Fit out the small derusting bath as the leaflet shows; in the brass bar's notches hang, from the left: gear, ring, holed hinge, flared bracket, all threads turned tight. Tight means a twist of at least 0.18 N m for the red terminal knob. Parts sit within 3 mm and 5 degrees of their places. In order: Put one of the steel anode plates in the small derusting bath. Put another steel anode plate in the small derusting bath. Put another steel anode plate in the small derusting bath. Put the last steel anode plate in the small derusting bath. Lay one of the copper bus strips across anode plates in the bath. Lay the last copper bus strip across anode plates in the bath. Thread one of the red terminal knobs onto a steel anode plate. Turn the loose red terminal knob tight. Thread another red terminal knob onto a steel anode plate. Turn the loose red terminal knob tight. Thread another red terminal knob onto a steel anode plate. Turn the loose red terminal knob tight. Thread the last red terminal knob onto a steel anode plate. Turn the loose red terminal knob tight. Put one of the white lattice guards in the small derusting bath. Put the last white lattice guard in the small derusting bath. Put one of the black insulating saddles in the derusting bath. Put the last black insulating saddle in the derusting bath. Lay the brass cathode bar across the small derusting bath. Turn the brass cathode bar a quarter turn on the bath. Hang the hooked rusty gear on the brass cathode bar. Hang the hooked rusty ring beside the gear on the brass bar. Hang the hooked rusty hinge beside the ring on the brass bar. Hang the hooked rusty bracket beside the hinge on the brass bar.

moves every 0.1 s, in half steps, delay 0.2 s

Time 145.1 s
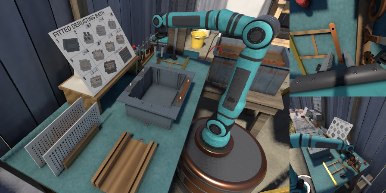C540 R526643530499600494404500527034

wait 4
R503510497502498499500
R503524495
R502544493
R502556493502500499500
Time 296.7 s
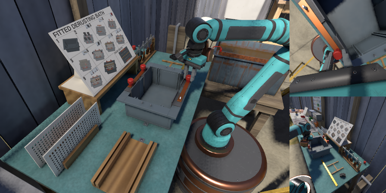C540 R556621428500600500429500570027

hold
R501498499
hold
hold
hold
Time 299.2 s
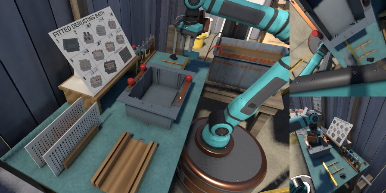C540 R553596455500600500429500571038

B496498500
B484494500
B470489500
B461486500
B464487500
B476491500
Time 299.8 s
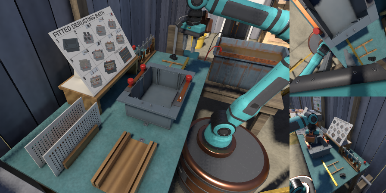C540 R559596454501600500429500571038

hold
hold
hold
hold
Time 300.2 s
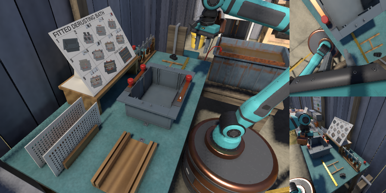C540 R571596452500600500429500571038

hold
hold
hold
hold
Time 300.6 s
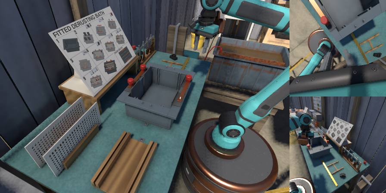C540 R570596452500600500429500571038

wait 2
R494486508500494500500
R484476521500484500500
R463482554500460500500
R441496584500438500500
R424514608500420500500
R415520621500412500500
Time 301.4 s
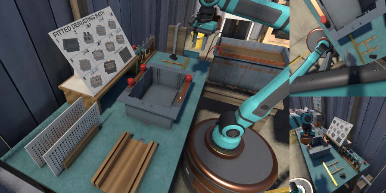C540 R567594456500600500422500563038

R414524626500410500500
R414524629503408501500
R413524630502408501500
R415526630502406502500
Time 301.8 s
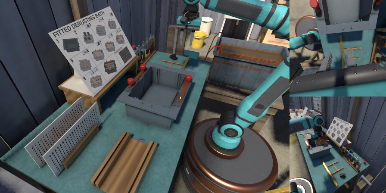C540 R554597474501600499403501523038

R414524628502406502500
R414526628502406500503
R413524628502408500500
R414524627502408501500
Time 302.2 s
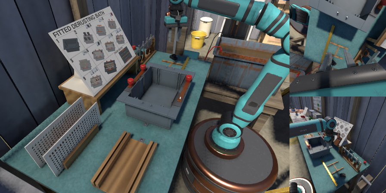C540 R541600493500600499403500475038

R413524629502408501500
R413524627501406503500
R413524627502406501500
R413524626500408500503
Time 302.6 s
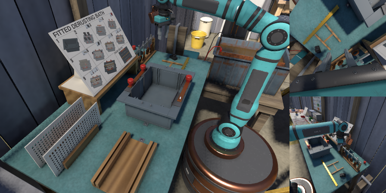C540 R528604512501600500426500433041

R413524628500408500500
R413524626500408500500
R413524628501408502500
R414524627501408502500
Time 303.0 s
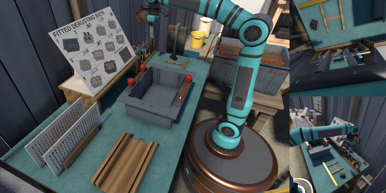C540 R515608531501600500466500406044

R415524627500408502500
R415526626500408500500
R414530624500408500503
R416536622502410500500
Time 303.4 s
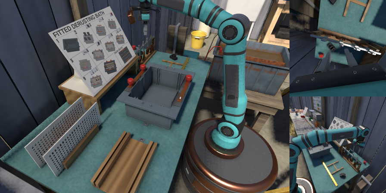C540 R501612551500600500514500401044

R422550615502416501500
R430564602502424501500
R443578580500440500500
R459588560500454500500
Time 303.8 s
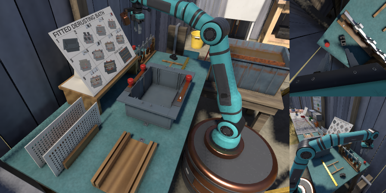C540 R489618569500600500557500418047

R472594540500470500500
R483598525501480501500
R492590512
R497578505
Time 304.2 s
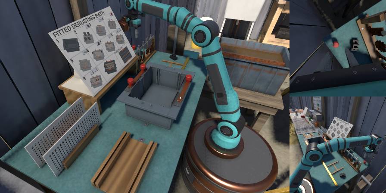C540 R482631579500600500575500434047

R500550500500498500500
hold
hold
hold
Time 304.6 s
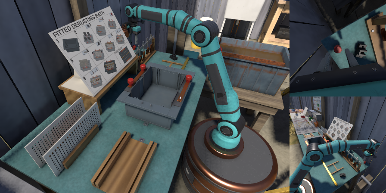C540 R481643580500600500577500437047

hold
R500498497
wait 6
R502506496
R502516496
R502532496
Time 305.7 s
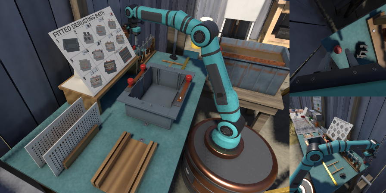C540 R481644580500600500578500437047

R502542499
R502540499
R502532499
R500518497
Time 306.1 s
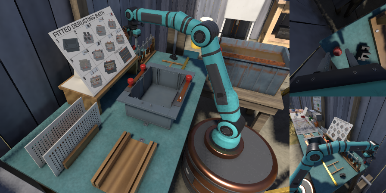C540 R481648580500600500577500437047

R500508497
hold
hold
R502498499500500500460
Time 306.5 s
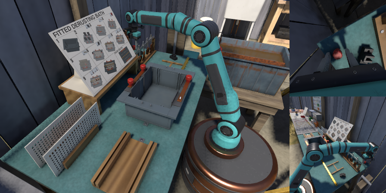C540 R481652580500600500577500437047

R502498499500500500460
R502496499500500500465
hold
hold
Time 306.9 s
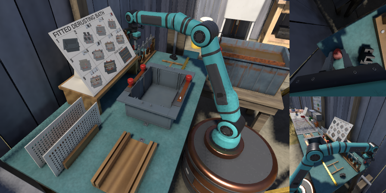C540 R481652580500600500578500437027

hold
R500476497
R500452497
R500412497
R502378496
R502356496
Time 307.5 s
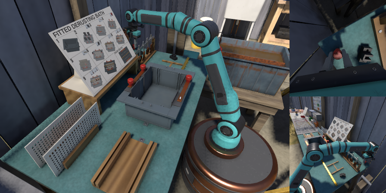C540 R481649580500600500578500437027

R504346492500498500500
R508346478500494500500
R514352457500490500500
R525370426500482500500
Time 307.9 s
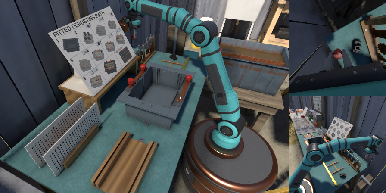C540 R481628580500600500578500437027

R534394397502476499500
R543430373500470500500
R545458359500466500500
R549482350500464500500
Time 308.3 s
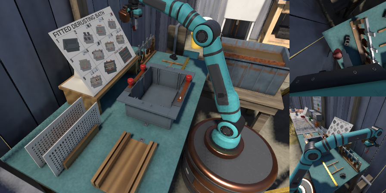C540 R485610570500600500583500444027

R551492348500462500500
R552498347500462500500
R551500347500462500500
R552500348498462501500
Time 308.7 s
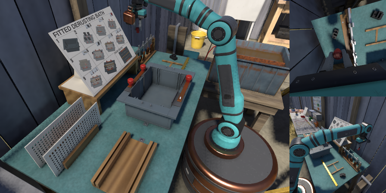C540 R492606548500600501592500461027

R550500348498462501500
R551500349498462499500
R551500347498464498500
R550500347498464498500
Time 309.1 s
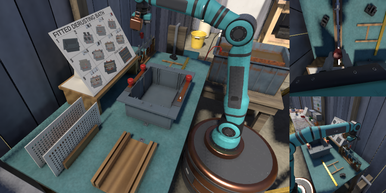C540 R499607525500600501598500480027

R551500348498462500500
R552500349500462500500
R553500348500462500500
R553500347498462500500
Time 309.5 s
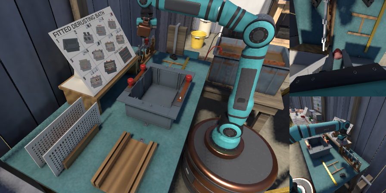C540 R506607502500600500600500500027

R553498347498462500500
R551498349498462500500
R550498350498462500500
R550500349498464500500
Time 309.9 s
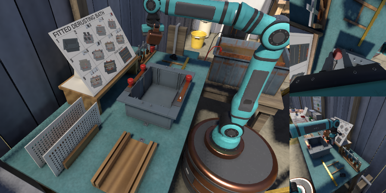C540 R514608479500600501598500519027

R553500349498464499500
R552500349498462499500
R554500349498462499500
R552500348498462499500
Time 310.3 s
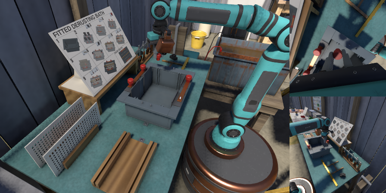C540 R521608457500600501593499538027

R552500349498462499500
R552500348498462499500
R552500348497462501500
R552500348497462500500
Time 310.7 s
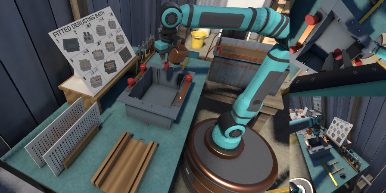C540 R529609434500600501583499556027

R550500349497464500500
R551504353498464499500
R547512365499466499500
R535528398499474499500
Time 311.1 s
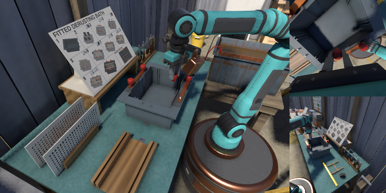C540 R536609411500600501571499571027

R522540436
R510536471
R504522489
hold
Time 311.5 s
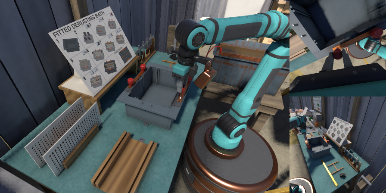C540 R541613396500600501561499579027

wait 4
R501498502
R502498503
hold
hold
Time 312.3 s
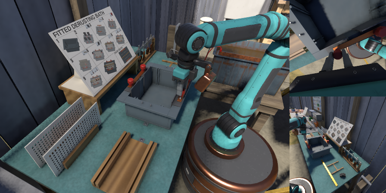C540 R541615395501600501560499580027

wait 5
R503506500
R503512498
R503518498
R503518498
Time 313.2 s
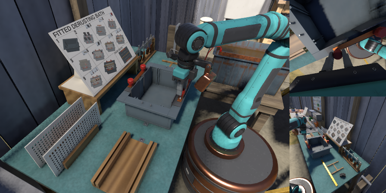C540 R541615396501600501560499580027

R503516500
R503514500
hold
hold
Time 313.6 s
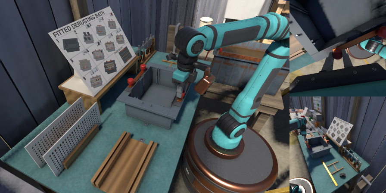C540 R542619396501600501560499580027

R503504500
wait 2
R503504500500542500500
R503504500500586500500
R503504500500624500500
